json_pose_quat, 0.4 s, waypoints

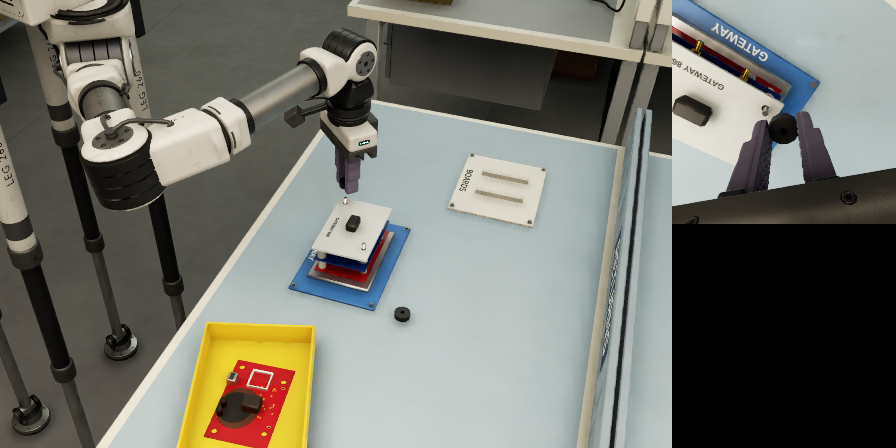R 640 141 100, 0 0 -100, -87 49 0, 23. Base. Camera 1214 -689 837, -45 63 -63, 81 59 1
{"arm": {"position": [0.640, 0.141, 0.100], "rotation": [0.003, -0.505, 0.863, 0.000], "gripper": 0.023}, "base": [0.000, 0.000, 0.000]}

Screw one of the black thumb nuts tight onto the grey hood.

{"arm": {"position": [0.649, 0.126, 0.098], "rotation": [0.001, -0.508, 0.861, 0.000], "gripper": 0.000}}
